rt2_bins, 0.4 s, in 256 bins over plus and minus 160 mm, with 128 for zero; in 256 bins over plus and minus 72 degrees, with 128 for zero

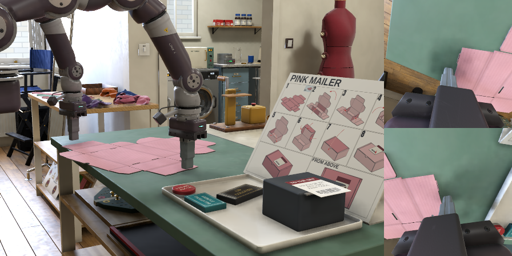R 514 -325 27, 0 0 -100, 6 -100 0, 0. L 485 217 25, 0 0 -100, 6 -100 0, 0. Base. Camera -349 -1264 357, 67 72 -18, 73 -68 0

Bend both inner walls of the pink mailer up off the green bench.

0 127 128 115 128 128 128 255 127 128 114 128 128 128 255 128 128 128
